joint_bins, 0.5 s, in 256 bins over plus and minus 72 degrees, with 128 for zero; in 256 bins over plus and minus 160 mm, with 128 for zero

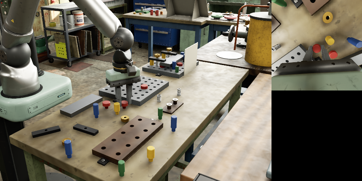R joints -1 25 13 113 -8 43 48, 496 90 27, 0 0 -100, -50 -87 0, 27. Torso joints 462. Base. Camera 1055 -666 483, -51 76 -40, 83 55 -2

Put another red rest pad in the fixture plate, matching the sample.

128 117 131 125 131 142 123 2 128 128 128 128
